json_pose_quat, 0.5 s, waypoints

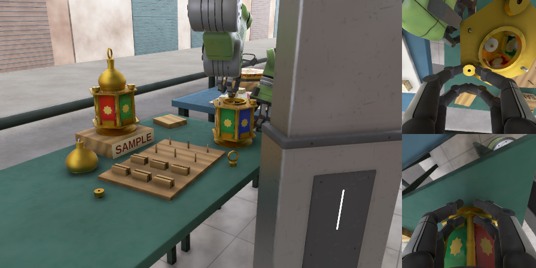R 392 -18 42, -13 35 -93, -93 -36 0, 17, tips 19 -17 147, 18 17 147, -18 16 146, -18 -16 146. L 431 71 163, 7 9 -99, -79 61 0, 16, tips 19 16 146, 18 -16 146, -18 -5 141, -18 5 141. Base. Camera -697 400 422, 92 -19 -34, -20 -98 0
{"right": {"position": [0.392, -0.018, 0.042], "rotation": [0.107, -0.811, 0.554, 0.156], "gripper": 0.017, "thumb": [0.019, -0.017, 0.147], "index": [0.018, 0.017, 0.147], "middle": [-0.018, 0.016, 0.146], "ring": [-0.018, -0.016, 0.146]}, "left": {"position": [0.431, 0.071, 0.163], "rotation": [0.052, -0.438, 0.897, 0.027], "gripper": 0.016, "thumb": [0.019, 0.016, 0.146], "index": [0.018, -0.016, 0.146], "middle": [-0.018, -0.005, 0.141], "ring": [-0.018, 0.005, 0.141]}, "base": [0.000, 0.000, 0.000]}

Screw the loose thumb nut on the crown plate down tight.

{"right": {"position": [0.391, -0.019, 0.036], "rotation": [0.105, -0.812, 0.554, 0.152], "middle": [-0.018, 0.021, 0.149], "ring": [-0.018, -0.017, 0.146]}, "left": {"position": [0.438, 0.055, 0.162], "rotation": [0.060, 0.086, 0.994, -0.007], "gripper": 0.002, "thumb": [0.019, -0.003, 0.138], "index": [0.018, 0.011, 0.134], "middle": [-0.018, 0.007, 0.136], "ring": [-0.018, -0.008, 0.136]}}
